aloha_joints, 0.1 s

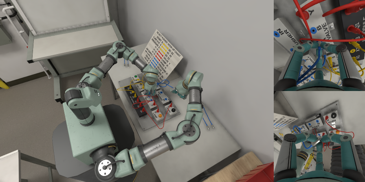R joints 101 8 -88 63 -104 100 -10, 589 43 235, 3 30 -95, -81 -55 -20, 12, tips 0 -16 131, 11 7 131, -10 6 131. L joints 101 40 -113 106 -111 86 -136, 479 208 65, -1 -1 -100, -100 -9 1, 7, tips 0 12 145, 10 -5 145, -9 -6 144. Torso joints 331. Base. Camera 112 -344 1044, 24 52 -82, 91 -42 0
[1.761, 0.706, -1.980, 1.857, -1.933, 1.493, -2.374, 0.05, 0.000, 0.012, 0.145, 0.010, -0.005, 0.145, -0.009, -0.006, 0.144, 1.770, 0.142, -1.529, 1.099, -1.815, 1.743, -0.180, 0.08, 0.000, -0.016, 0.131, 0.011, 0.007, 0.131, -0.010, 0.006, 0.131, 0.331, 0.000, 0.000, 0.000]

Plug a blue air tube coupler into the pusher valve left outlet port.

[1.751, 0.705, -1.983, 1.854, -1.937, 1.486, -2.372, 0.15, 0.000, -0.011, 0.129, -0.020, 0.011, 0.120, 0.018, 0.012, 0.121, 1.770, 0.140, -1.530, 1.095, -1.815, 1.744, -0.183, 0.00, 0.000, -0.009, 0.126, 0.010, 0.002, 0.130, -0.011, 0.002, 0.131, 0.331, 0.000, 0.000, -0.001]
